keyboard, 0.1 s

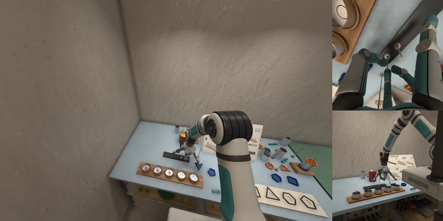R 170 809 495, 0 100 0, 49 0 87, 16, tips 0 -16 133, 105 -34 136, 10 13 132, -9 13 133, -113 -37 129. Base. Camera 1709, 0 59 81, 100 0 0

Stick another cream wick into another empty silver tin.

> x5 thumb 0 4 0 index 2 -2 -3 middle -2 -2 0 ring 2 -3 0
